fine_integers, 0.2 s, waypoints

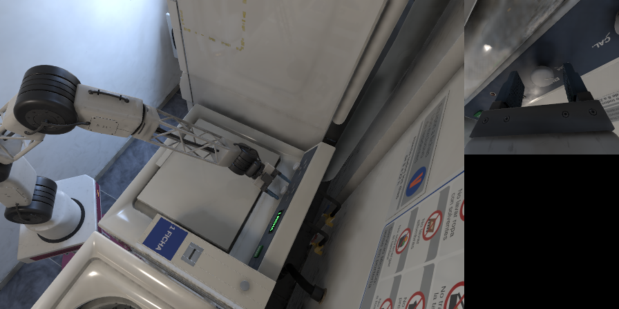R 955 -239 986, 65 -66 -38, 75 47 46, 64. Camera 645 -640 2007, 14 50 -85, 96 -27 0
95523,-23885,98650,11990,15545,-1774,6418

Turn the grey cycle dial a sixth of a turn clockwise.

96251,-24622,98247,11982,15522,-1750,6418
